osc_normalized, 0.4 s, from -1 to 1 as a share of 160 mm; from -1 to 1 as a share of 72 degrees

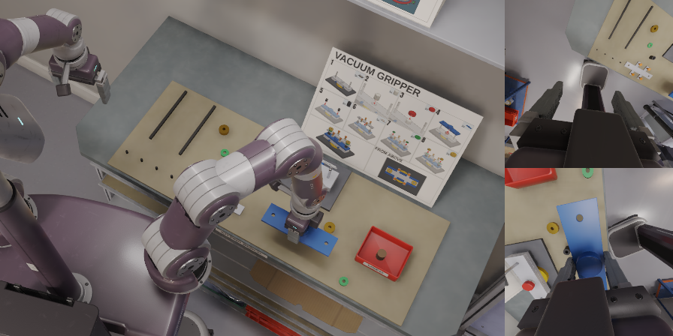R 299 -409 124, 0 0 -100, -96 26 0, 54. L 395 142 370, 0 0 -100, 0 -100 0, 94. Base. Camera -349 -407 1627, 46 9 -88, 25 -97 3

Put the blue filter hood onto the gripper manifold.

[0.528, 0.071, 0.144, 0.000, 0.000, 0.000, -0.03, 0.005, 0.000, -0.002, 0.000, 0.000, 0.000, -1.00, 0.000, 0.000, 0.000]
